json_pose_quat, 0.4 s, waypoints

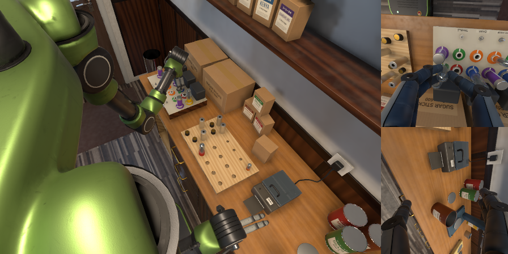R 362 -248 207, 68 -7 -73, 73 -8 68, 126, tips 0 -75 146, 12 74 147, -12 74 147. L 455 525 191, 2 -9 -100, 1 100 -9, 8, tips 0 13 144, 12 -11 146, -12 -13 146. Base. Camera 143 -291 996, 25 53 -81, 90 -44 -2
{"right": {"position": [0.362, -0.248, 0.207], "rotation": [0.270, 0.691, 0.624, 0.245], "gripper": 0.126, "thumb": [0.000, -0.075, 0.146], "index": [0.012, 0.074, 0.147], "middle": [-0.012, 0.074, 0.147]}, "left": {"position": [0.455, 0.525, 0.191], "rotation": [0.010, 0.006, 0.999, -0.044], "gripper": 0.008, "thumb": [0.000, 0.013, 0.144], "index": [0.012, -0.011, 0.146], "middle": [-0.012, -0.013, 0.146]}, "base": [0.000, 0.000, 0.000]}

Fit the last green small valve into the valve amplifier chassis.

{"right": {"position": [0.362, -0.247, 0.207]}, "left": {"position": [0.444, 0.569, 0.146], "rotation": [-0.002, 0.097, 0.994, -0.049], "gripper": 0.000, "thumb": [0.000, -0.015, 0.128], "index": [0.012, 0.014, 0.133], "middle": [-0.012, 0.013, 0.133]}}
